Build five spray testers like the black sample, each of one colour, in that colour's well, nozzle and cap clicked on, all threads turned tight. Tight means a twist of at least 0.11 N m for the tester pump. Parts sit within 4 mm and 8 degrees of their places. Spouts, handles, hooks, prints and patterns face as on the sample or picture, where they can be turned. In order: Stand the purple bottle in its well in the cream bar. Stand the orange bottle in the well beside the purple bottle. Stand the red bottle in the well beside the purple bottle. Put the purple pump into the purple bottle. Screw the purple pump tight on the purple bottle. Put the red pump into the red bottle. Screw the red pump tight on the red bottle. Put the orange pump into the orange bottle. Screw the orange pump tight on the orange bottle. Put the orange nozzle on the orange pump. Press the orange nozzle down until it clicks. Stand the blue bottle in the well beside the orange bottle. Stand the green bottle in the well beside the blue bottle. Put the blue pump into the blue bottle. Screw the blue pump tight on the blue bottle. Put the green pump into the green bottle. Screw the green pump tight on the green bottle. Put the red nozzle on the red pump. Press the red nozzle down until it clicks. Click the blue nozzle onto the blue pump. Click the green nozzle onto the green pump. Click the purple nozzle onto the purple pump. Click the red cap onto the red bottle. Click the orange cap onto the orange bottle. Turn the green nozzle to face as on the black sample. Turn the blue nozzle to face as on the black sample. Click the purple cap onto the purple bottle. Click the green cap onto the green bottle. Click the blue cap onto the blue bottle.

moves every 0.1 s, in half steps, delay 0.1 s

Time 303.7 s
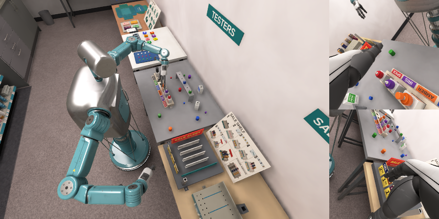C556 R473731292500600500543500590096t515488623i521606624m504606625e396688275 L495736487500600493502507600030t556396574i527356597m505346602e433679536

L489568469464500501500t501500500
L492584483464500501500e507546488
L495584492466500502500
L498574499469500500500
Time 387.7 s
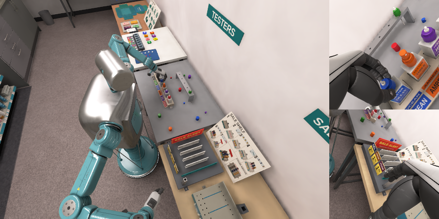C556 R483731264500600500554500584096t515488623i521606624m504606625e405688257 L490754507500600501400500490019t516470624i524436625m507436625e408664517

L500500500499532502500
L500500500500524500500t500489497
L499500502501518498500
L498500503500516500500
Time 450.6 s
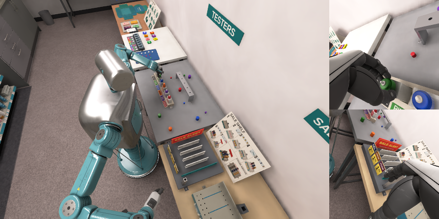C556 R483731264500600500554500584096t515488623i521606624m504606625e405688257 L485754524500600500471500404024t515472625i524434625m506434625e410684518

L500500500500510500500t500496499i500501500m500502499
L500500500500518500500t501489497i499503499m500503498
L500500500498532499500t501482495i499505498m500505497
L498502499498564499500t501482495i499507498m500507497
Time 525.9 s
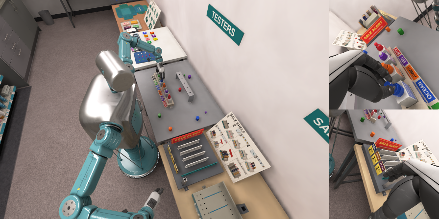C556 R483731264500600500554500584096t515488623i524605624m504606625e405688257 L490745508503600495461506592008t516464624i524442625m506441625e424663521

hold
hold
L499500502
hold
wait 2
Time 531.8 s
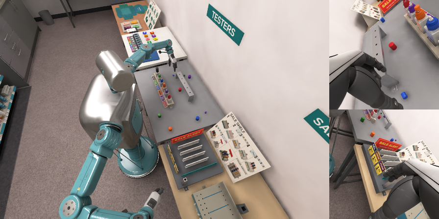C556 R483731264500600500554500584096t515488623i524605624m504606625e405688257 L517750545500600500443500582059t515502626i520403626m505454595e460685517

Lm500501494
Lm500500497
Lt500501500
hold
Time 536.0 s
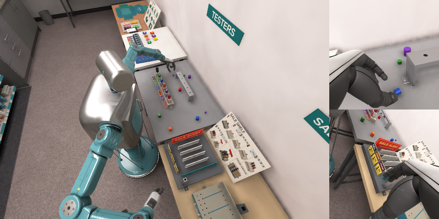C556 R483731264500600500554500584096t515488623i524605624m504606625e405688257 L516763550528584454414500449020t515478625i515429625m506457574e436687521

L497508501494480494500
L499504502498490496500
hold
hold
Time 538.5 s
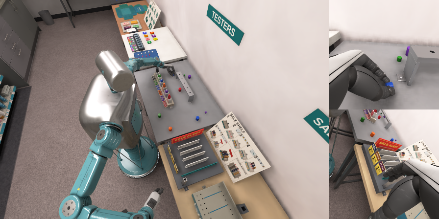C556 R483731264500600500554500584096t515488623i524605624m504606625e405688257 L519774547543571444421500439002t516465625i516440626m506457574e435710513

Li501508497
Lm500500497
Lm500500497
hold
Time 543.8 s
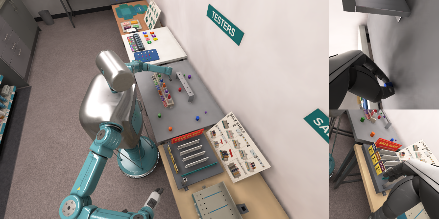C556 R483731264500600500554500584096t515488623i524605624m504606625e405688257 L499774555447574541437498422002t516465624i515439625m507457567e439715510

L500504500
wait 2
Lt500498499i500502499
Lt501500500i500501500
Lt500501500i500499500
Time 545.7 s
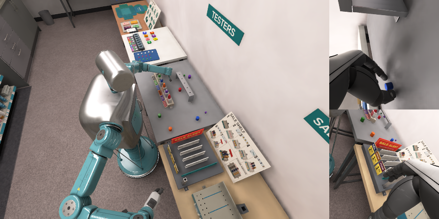C556 R483731264500600500554500584096t515488623i524605624m504606625e405688257 L499774554447574541437499422012t515470624i515431625m506457573e439715510

L500486500t500502500i500501500
L499468502t499509501i499496501m500500502
L500452500t499511501i499494501
L500450500m500500502
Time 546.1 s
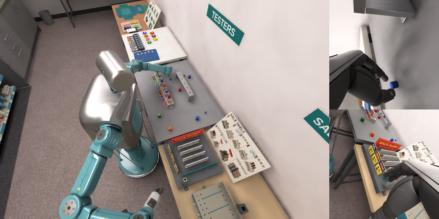C556 R483731264500600500554500584096t515488623i524605624m504606625e405688257 L499770554447574541437498422012t515472624i515432625m506457572e439713511

L503464499m500499502
L500480500
Lm500500501
hold
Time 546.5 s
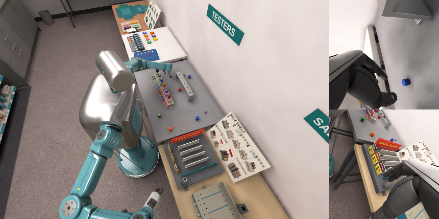C556 R483731264500600500554500584096t515488623i524605624m504606625e405688257 L499763554447574541437498422020t515477624i515429625m506456574e438710513

hold
Lt500501501i500499501m500500501
Lt500508502i501490502m499499511
Lt500520502i502481502m499488533
Lt501529499i505474499m498458547
Lt501527497i506476497m500445539
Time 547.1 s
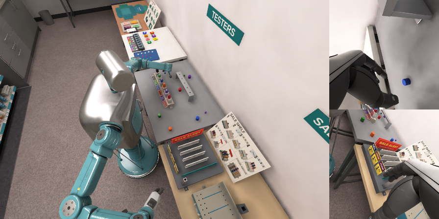C556 R483731264500600500554500584096t515488623i524605624m504606625e405688257 L499763554447574541437498422033t514485626i516419628m505456587e438710513

Lm501454518
Li504492498m502474502
Lm501487499
hold
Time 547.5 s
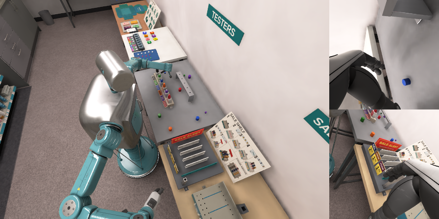C556 R483731264500600500554500584096t515488623i524605624m504606625e405688257 L499763554447574541437498422096t515511623i522395625m506401626e438710513

Lm500496500
hold
L500500500499506497500t500490501i500505501m500507500
L497498501495514492500t500485501i500511501m500512500e475476513
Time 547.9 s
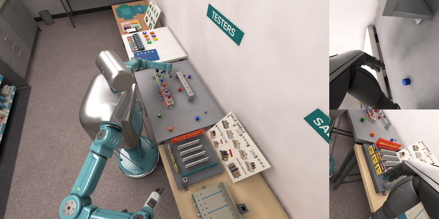C556 R483731264500600500554500584096t515488623i524605624m504606625e405688257 L499763554447574541437498422096t515512623i523394624m506394625e438710513

L494498501490526489500t500485501i500512501m500512500
L494498501485538483500t500488500i500511500m500512500
L494498499481546481500t500487500i500511500m500512500
L491496499477550481500t499487500i500511500m500512500
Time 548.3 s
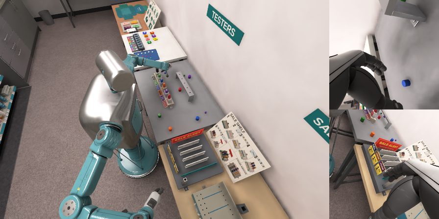C556 R483731264500600500554500584096t515488623i524605624m504606625e405688257 L499763555461581544424499435074t516496624i523407626m506407625e428703516

L488498504475552484500t500487500i500511500m500512500
L489498507474554486500t500496500i500511500m500511500
L493498507472550487500t500498500i500504500m500505500e462468500
L496498507473546490500t500498500i500505500m500504500e483480501
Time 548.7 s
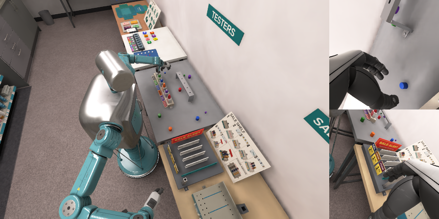C556 R483731264500600500554500584096t515488623i524605624m504606625e405688257 L498763554488592538405500469046t515482624i523421626m506422625e413698515

L496500507476542492500i500503500e499494502
L496502507477542495500t500499500e512510500
L500502504475544498500t500494499i500504499m500504499e529522502
L502502501472544499500t500499500i500502500m500501500
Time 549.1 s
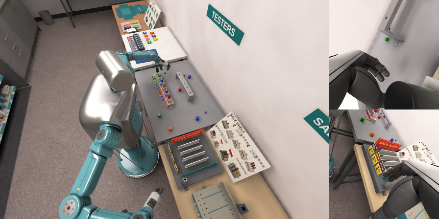C556 R483731264500600500554500584096t515488623i524605624m504606625e405688257 L497763556502597522400503499040t515481625i523426626m506426625e411696515

L502502501474544500500i501500500
L502500501478538501500
L502500501485528502500i500499500
L501500503492516502500
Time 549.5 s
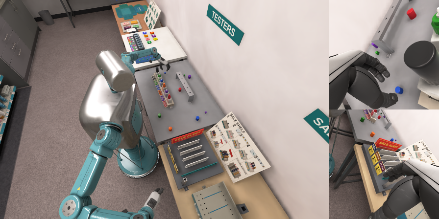C556 R483731264500600500554500584096t515488623i524605624m504606625e405688257 L498764555506600502404506529037t515479624i524427625m506427625e423700517

Lm500499500
L500500500500502500500
hold
L500502500
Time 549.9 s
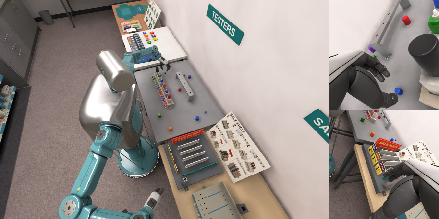C556 R483731264500600500554500584096t515488623i524605624m504606625e405688257 L498764555506600498407506536038t515480624i524427625m506427625e428700517

hold
L500506500t500494500i500506500m500505500
L500516500499500502500t500488500i500511500m500511500
L500528500t500488500i500512500m500512500
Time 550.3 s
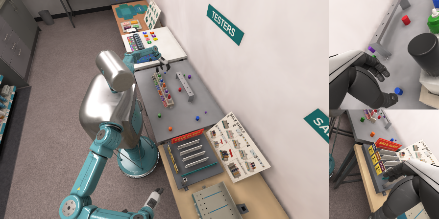C556 R483731264500600500554500584096t515488623i524605624m504606625e405688257 L498764555506600498407506536036t515479625i524428626m506427625e428700517

L500534500t500498500i500502500m500501500
L499532502t500493498i500504499m500503499
L499528502t500498500i500502500m500503500
L500520500t500495499i500504499m500504499
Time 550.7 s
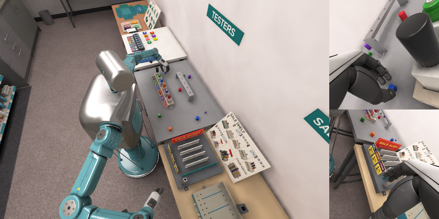C556 R483731264500600500554500584096t515488623i524605624m504606625e405688257 L498771556505600497407506536019t515469624i524436625m506435625e432703516

L500514500t501492498i499505499m500505499
Lt500501500i500501500m501500500
Lt500496499i500502500m500502500
Lt501491497i499505498m500504498
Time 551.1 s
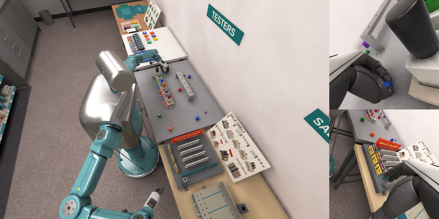C556 R483731264500600500554500584096t515488623i524605624m504606625e405688257 L498774556505600497407506536009t516464623i523441625m506440624e434705516

L500502500t501487496i499506498m499506498
Lt501489496
Lt501490497
Lt501491497
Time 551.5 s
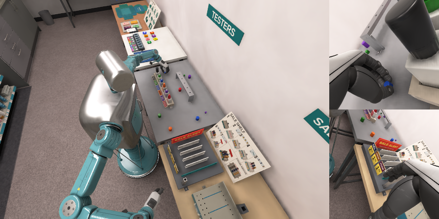C556 R483731264500600500554500584096t515488623i524605624m504606625e405688257 L498774556505600498407506536007t516463623i523442625m506441624e433705516

Lt500494498i499504499m500504499
Lm500503499
Lt500495499i500503499
Lt500495499
L498502499t500496499m501502499
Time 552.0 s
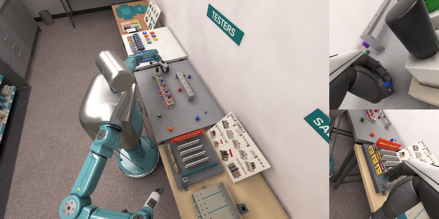C556 R483731264500600500554500584096t515488623i524605624m504606625e405688257 L498774556505600498407506536007t515463623i523442625m506441625e433705516

Li499502499
hold
hold
L500484500500488500500i500502500
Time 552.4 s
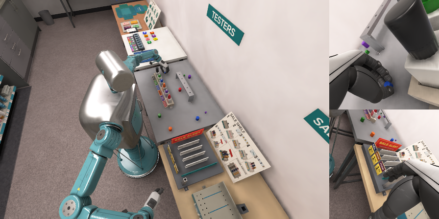C556 R483731264500600500554500584096t515488623i524605624m504606625e405688257 L497774555505600498407506536008t515464624i523442624m507441624e433705516

L501462498500476500500
L505436496500462500500t500497499i500501500m499502499
L509418494500450500500t500498500m500501500e422462501
L517406485500442500500t500497499e429468496
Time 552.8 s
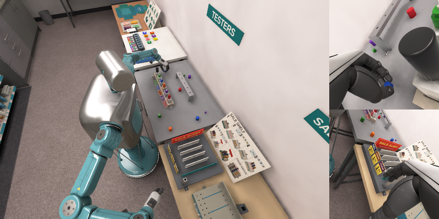C556 R483731264500600500554500584096t515488623i524605624m504606625e405688257 L498766555505600499402505520008t515464624i524442625m507441625e423701517

L525406475500440500500i499502499m500502499e446480492
L532414461501440498500t501495498e467484496
L533426447500440500500
L520448427498438499500i500503500m500503499
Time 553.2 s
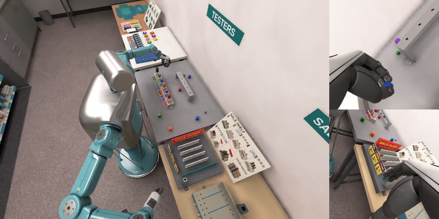C556 R483731264500600500554500584096t515488623i524605624m504606625e405688257 L502747550505600502403505478008t515464623i523442625m506441625e412695516

L504466411498436499500
L483480402501436498500i500503499
L469488403501436498500
L459496403498436499500e515506502
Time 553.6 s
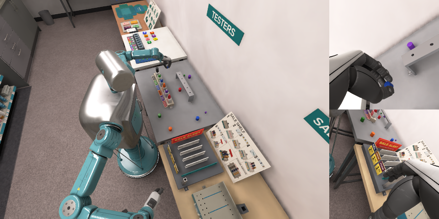C556 R483731264500600500554500584096t515488623i524605624m504606625e405688257 L503739533504600504422506437007t516464623i524442625m506441625e409696514

L455504406498436499500
L457510414500440500500
L462516429499448502500
L473524452499460502500
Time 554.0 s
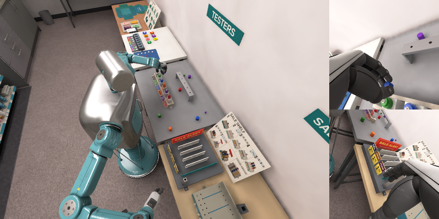C556 R483731264500600500554500584096t515488623i524605624m504606625e405688257 L494739513504600506458507409008t516464623i524442625m506441625e414697516

L484530476499470502500e546486513
L494524491498484503500
L499510497499494502500
hold
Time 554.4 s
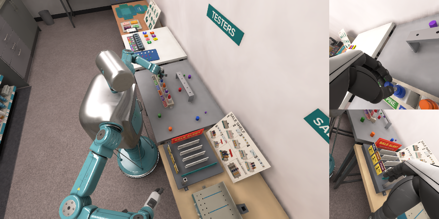C556 R483731264500600500554500584096t515488623i524605624m504606625e405688257 L490744506502600507480507402008t516464623i524442625m506441625e423695518

L500500500
hold
L500504500499500502500
L500506500498500503500
L502508501
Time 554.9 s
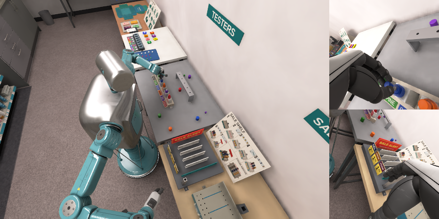C556 R483731264500600500554500584096t515488623i524605624m504606625e405688257 L490744506501600506480506402008t516464623i524442625m506441625e424695519

L500508500
L500506500
hold
hold
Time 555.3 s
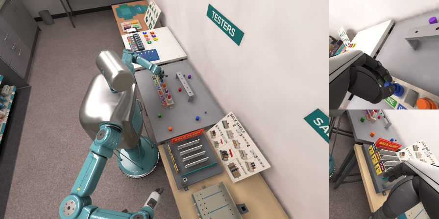C556 R483731264500600500554500584096t515488623i524605624m504606625e405688257 L490746506500600506480506402007t516464623i524442625m506441625e424695519

hold
Lt501491498i499504499m500505498
L500500500t501487496i498507498m499507497
Lt501486496
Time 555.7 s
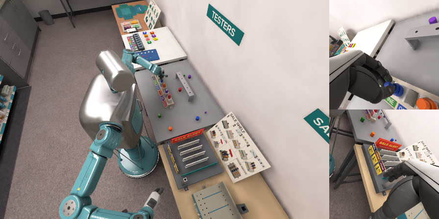C556 R483731264500600500554500584096t515488623i524605624m504606625e405688257 L490746506500600506480506402007t516464623i524442625m506441625e424695519

Lm499508497
L500502500
hold
Li499507497
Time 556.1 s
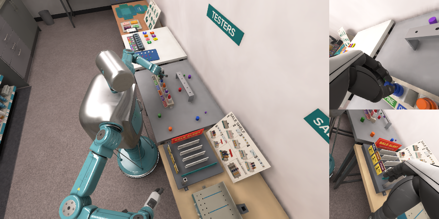C556 R483731264500600500554500584096t515488623i524605624m504606625e405688257 L490746506500600506480506402006t516462624i523442625m505442624e424695519

hold
hold
L502502501
hold
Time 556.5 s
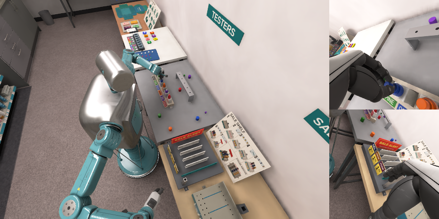C556 R483731264500600500554500584096t515488623i524605624m504606625e405688257 L490746506500600506480506402005t516463624i524443625m505442624e424695519

hold
hold
hold
L499500502
L499498502
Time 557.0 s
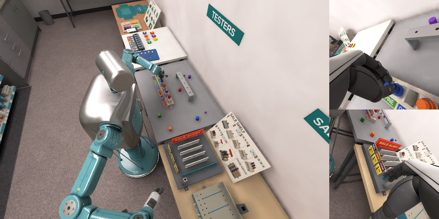C556 R483731264500600500554500584096t515488623i524605624m504606625e405688257 L491746506500600506480506402005t516463624i524443624m505442624e424695519

hold
hold
L502500501
hold
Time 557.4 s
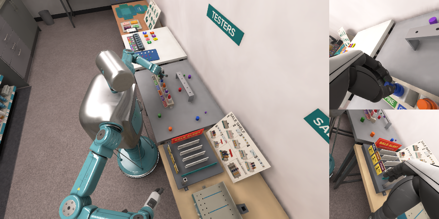C556 R483731264500600500554500584096t515488623i524605624m504606625e405688257 L490745507500600506480505402005t516463624i524443624m505442625e424695519

L503502499
hold
L500506500
L500508500
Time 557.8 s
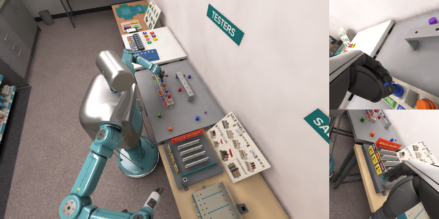C556 R483731264500600500554500584096t515488623i524605624m504606625e405688257 L491746507500600506480506402005t516463624i524443624m505442625e424695519

L500510500
L499512502
L499510502
Lt500487495i499506498
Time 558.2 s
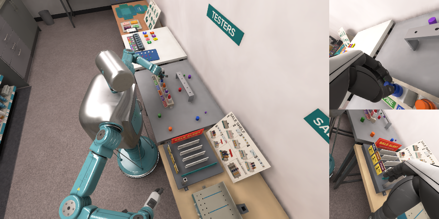C556 R483731264500600500554500584096t515488623i524605624m504606625e405688257 L491746507500600506480506402005t516463624i524443624m505442624e424695519

hold
hold
Lt501479492i498509497m500510495
L499510502t501477490i498511496m500511494
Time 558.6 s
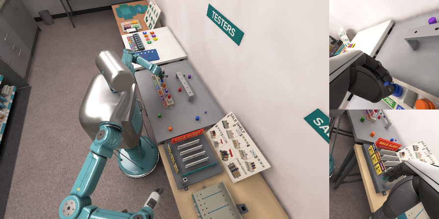C556 R483731264500600500554500584096t515488623i524605624m504606625e405688257 L491746507500600506480506402005t516463623i524443624m505442624e424695519

L499514502
L497516501m500512494
L497518501
L497520501
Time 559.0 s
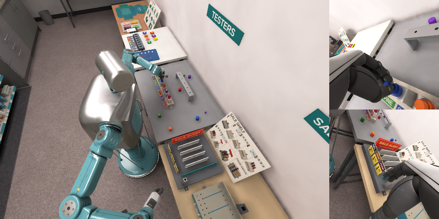C556 R483731264500600500554500584096t515488623i524605624m504606625e405688257 L491747507501600506480506402004t515461623i524444624m506441624e424695519

hold
hold
L497516501503500499500t501480491
L496516500507500497500
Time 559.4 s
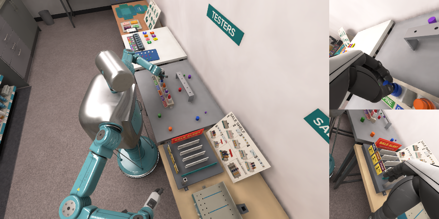C556 R483731264500600500554500584096t515488623i524605624m504606625e405688257 L491747506501600506480506402004t515461623i525444624m506441624e425695519

L496516500510500495500t502480492m500511496e510490504
L496518500514500492500
L497518498514500492500i497509497
L496518500513500494500t502481492
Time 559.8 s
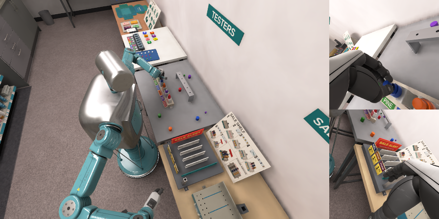C556 R483731264500600500554500584096t515488623i524605624m504606625e405688257 L491748506506599515481515403004t515461623i525444624m506441625e427693519

Lm499511495
L496516502502500501500
hold
hold
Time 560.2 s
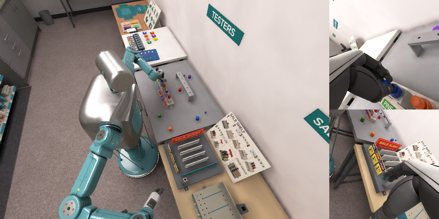C556 R483731264500600500554500584096t515488623i524605624m504606625e405688257 L491748506509597521481523404004t516460622i524442625m506441624e429692520

L496524502504500498500
L496532502510500492500t502483494e513502501
L496536502510500492500e513510499
L498534503507498493500e505518496
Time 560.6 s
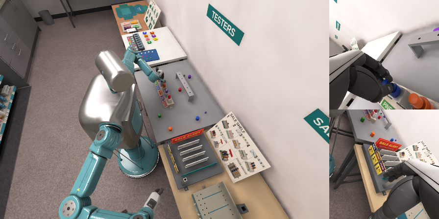C556 R483731263500600500554500584096t515488623i524605624m504606625e405688257 L491749506512596525482527405003t516459622i524442625m505440624e431692520

Le498518496
L497530508499500502500
L499522509
L499514509
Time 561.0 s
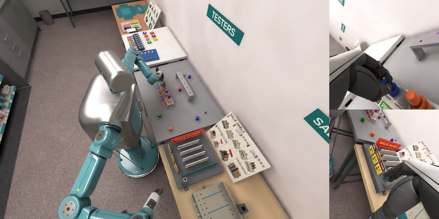C556 R483731263500600500554500584096t515488623i524605624m504606625e405688257 L490750505517594529484532407003t516458622i525441626m505439625e433693520

L499508509
L499506506
L500506504
hold
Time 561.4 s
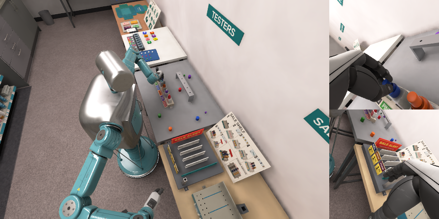C556 R483731264500600500554500584096t515488623i524605624m504606625e405688257 L490749506516595528483531406004t516459623i524442625m505440625e433691520

hold
L500506504t501488495i498508497m501509497
L498504503t501491497i498507498m501508498
Lt501494498i498505498m501507498
Lt500496498m500506497
